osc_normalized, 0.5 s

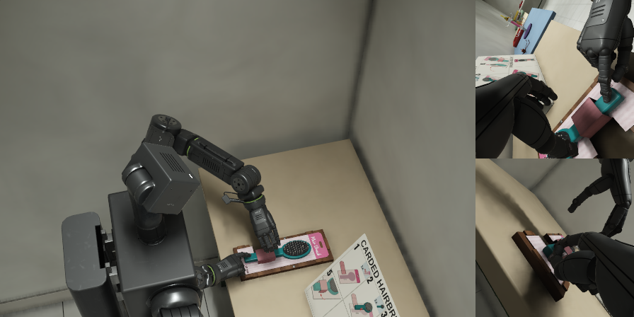R 275 123 18, 42 8 -90, 83 37 42, 0, tips 28 66 80, 24 93 102, 4 34 54, -8 31 50, -18 32 46. L 367 160 103, 27 -6 -96, 2 100 -5, 65, tips 12 -1 104, 18 -78 106, 3 -78 105, -11 -79 102, -23 -78 90. Base. Camera 75 -803 1762, 13 60 -79, 97 -23 -1

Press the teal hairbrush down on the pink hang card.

[-0.090, -0.046, 0.154, 0.000, 0.000, 0.000, 1.00, 0.000, 0.000, 0.000, 0.000, 0.007, -0.006, 0.000, 0.000, 0.000, 0.000, 0.000, 0.000, 0.000, 0.000, 0.000, 0.000, 0.000, 0.000, 0.000, 0.000, 0.000, -0.62, 0.000, 0.000, 0.000, 0.000, 0.000, 0.000, 0.000, 0.000, 0.000, 0.000, 0.000, 0.000, 0.000, 0.000, 0.000, 0.000, 0.000, 0.000]
